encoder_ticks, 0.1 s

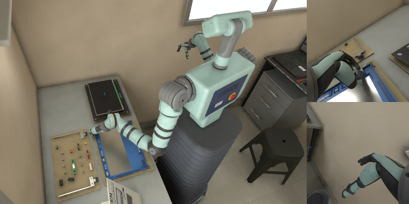R joints 20 18 4 115 56 -119 49, 467 -278 1061, 0 0 -100, 100 0 0, 81, tips 13 -10 103, 18 89 104, 3 90 105. L joints -12 14 15 99 8 -71 95, 328 485 842, 29 -7 -96, -22 -98 0, 0, tips 15 -28 90, 16 -46 92, 5 -36 56. Torso joints 401. Base. Camera -448 761 2005, 51 -45 -73, -59 -80 9
2271,2252,2095,3359,2688,690,2610,81,13,-10,103,18,89,104,3,90,105,1910,2206,2218,3174,2138,1235,3127,0,15,-28,90,16,-46,92,5,-36,56,401,0,0,2048

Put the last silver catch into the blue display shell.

2271,2252,2095,3359,2688,690,2610,81,13,-10,103,18,89,104,3,90,105,1911,2206,2215,3159,2130,1250,3128,0,15,-32,89,17,-42,90,5,-36,56,401,0,0,2048
